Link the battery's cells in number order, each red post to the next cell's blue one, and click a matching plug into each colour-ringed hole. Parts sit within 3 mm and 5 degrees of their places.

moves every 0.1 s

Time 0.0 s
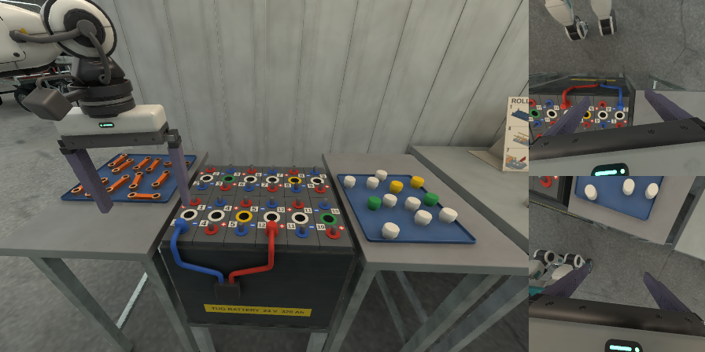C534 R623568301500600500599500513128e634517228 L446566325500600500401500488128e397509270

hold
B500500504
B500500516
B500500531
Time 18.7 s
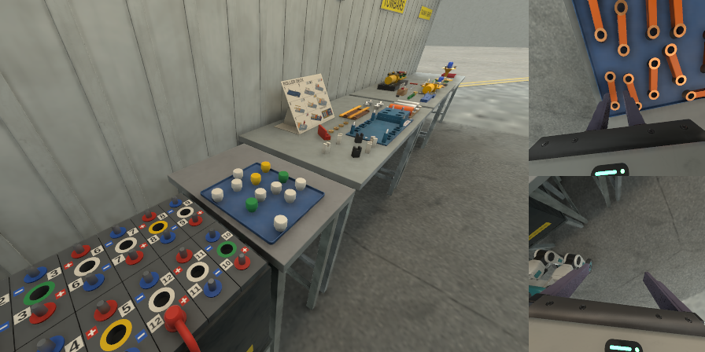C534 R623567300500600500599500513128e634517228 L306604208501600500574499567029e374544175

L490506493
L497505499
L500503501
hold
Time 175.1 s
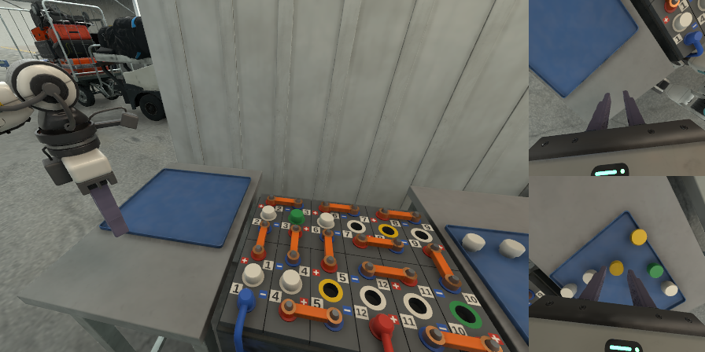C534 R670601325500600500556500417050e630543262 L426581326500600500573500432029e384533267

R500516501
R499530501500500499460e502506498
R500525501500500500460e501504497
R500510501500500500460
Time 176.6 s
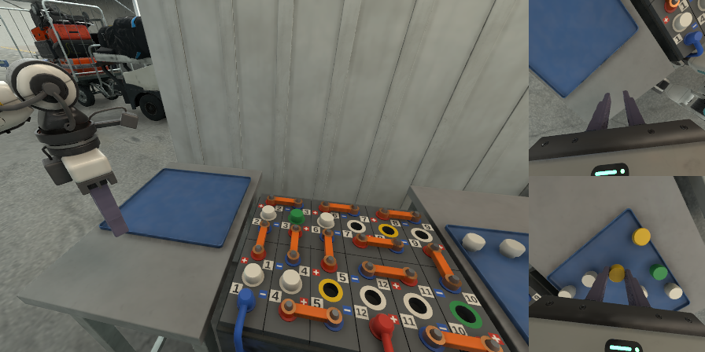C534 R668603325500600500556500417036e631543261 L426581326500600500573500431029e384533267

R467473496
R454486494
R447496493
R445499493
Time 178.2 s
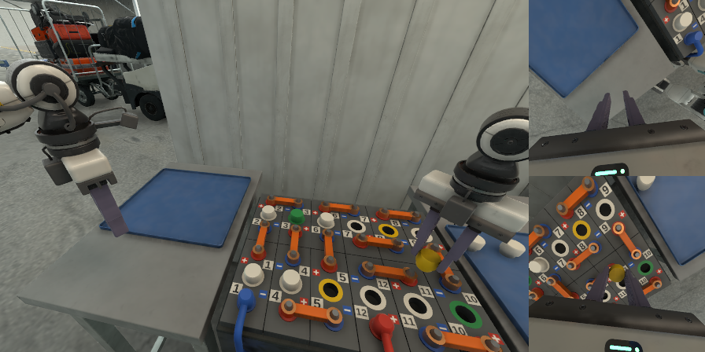C534 R580595315501600500556500417036e630543262 L426581326500600500573500432029e384533267

R446500493
R446500494
R446500494
R446500494e469500537
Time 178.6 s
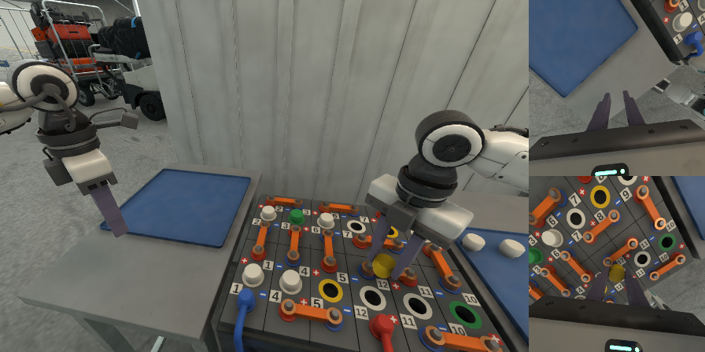C534 R556595313501600500556499417036e620544278 L426581326500600500573500432029e384533267

R450503494e470499532
R456505495
R467508496
R478510497
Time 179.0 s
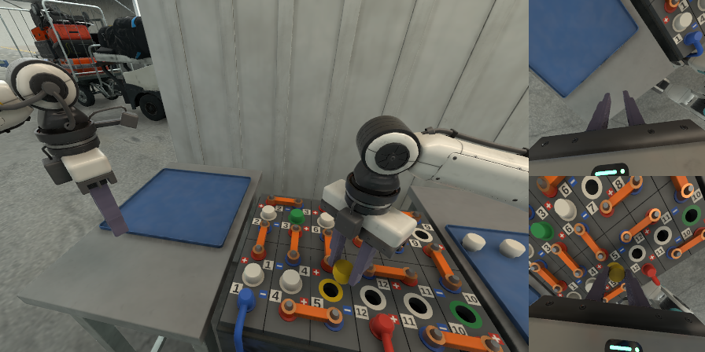C534 R537597310501600500556499417036e608544290 L426581326500600500573500431029e384533267

R489511499
R497510500
R500506500
R501502500
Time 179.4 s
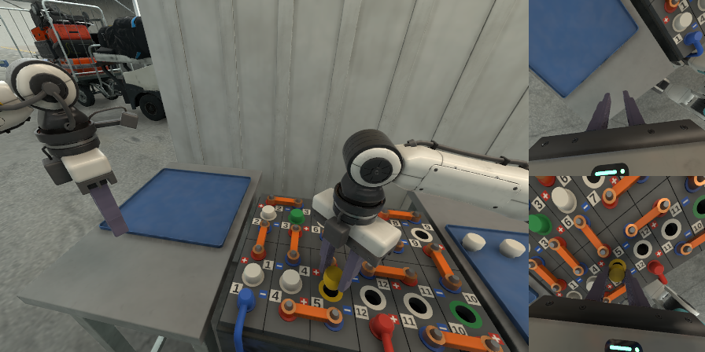C534 R535601310500600500556500417036e606546291 L426581326500600500573500431029e384533267

hold
hold
R500508500
R501516499
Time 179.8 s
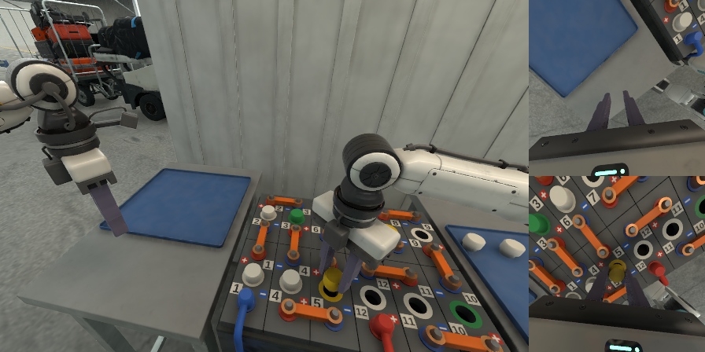C534 R535603310500600500556500417036e606547291 L426581326500600500573500432029e384533267

R501518499
R501515500
R500512500
R500510500
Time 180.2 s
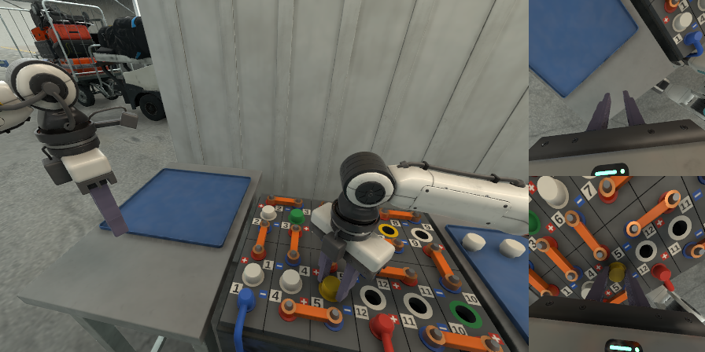C534 R535609310500600500556500417036e607550291 L426581326500600500573500432029e384533267

R500509500
R500511500
R501512500
hold
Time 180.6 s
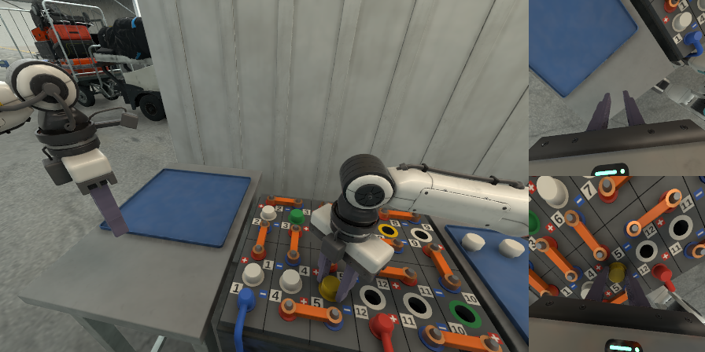C534 R535610310500600500556500417037e607550291 L426581326500600500573500432029e384533267

hold
hold
R501504500
R500500500
R500499500
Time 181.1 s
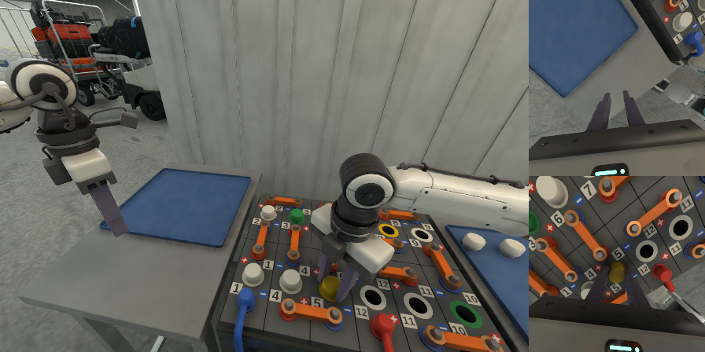C534 R535609310500600500556500417036e607550290 L426581326500600500573500432029e384533267

hold
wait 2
R500499500500500500514
hold
hold
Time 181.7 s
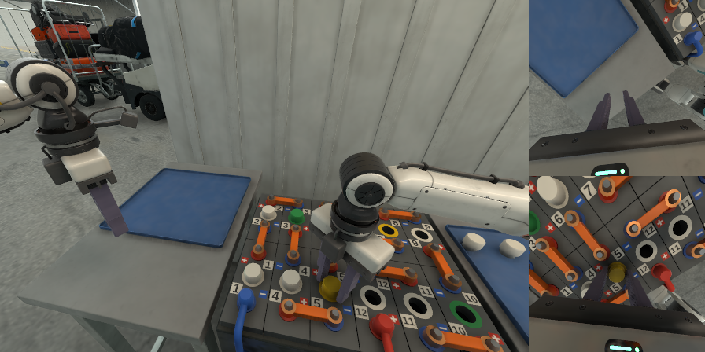C534 R535609310500600500556500417050e607550290 L426581326500600500573500432029e384533267

hold
hold
hold
R500491500
R500483500
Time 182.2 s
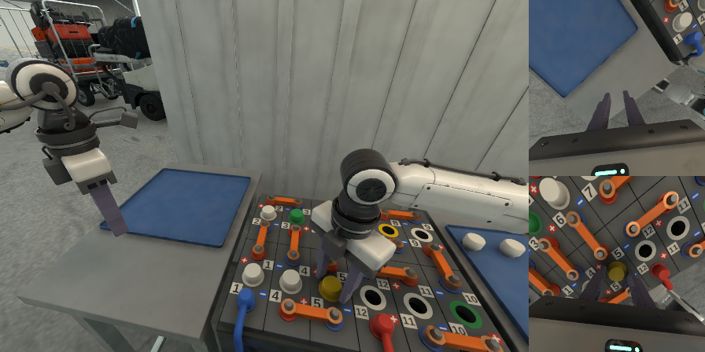C534 R535606310500600500556500417050e607550291 L426581326500600500573500431029e384533267

R500487500
R501496500
hold
hold
R500500500500500500464
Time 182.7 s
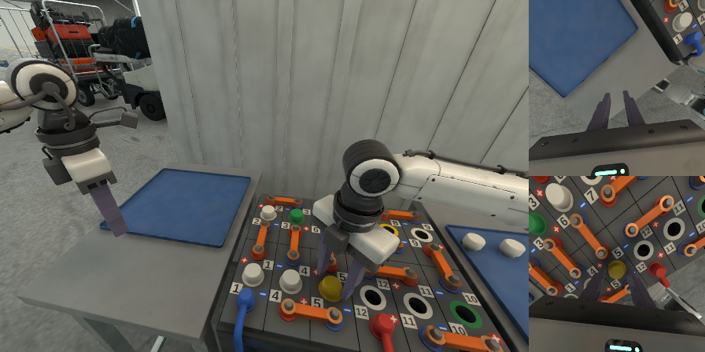C534 R535604310500600500556500417050e607548291 L426581326500600500573500432029e384533267

hold
hold
hold
hold
